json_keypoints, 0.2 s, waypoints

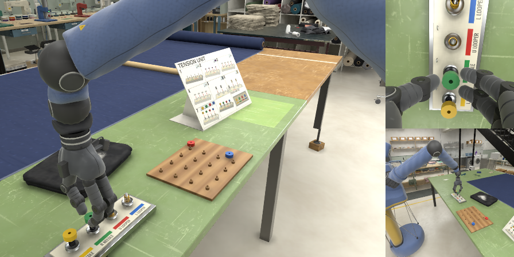R 781 -437 938, -1 0 -100, -98 20 1, 29, tips 0 -27 176, 15 25 178, -15 25 178. Base. Camera 358 16 1422, 31 -85 -43, -94 -35 0
{"arm": {"points": [781.9, -437.3, 1057.8, 805.3, -442.0, 937.6, 757.1, -432.3, 937.9], "thumb": [0.0, -26.5, 176.1], "index": [15.2, 25.1, 177.6], "middle": [-15.2, 25.1, 177.8]}, "base": [0.0, 0.0, 0.000]}

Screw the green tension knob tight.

{"arm": {"points": [782.2, -436.3, 1058.1, 805.3, -430.4, 937.9, 757.6, -442.4, 938.3], "thumb": [0.0, -26.2, 175.9], "index": [15.2, 24.8, 177.6], "middle": [-15.2, 24.7, 177.7]}, "base": [0.0, 0.1, 0.000]}
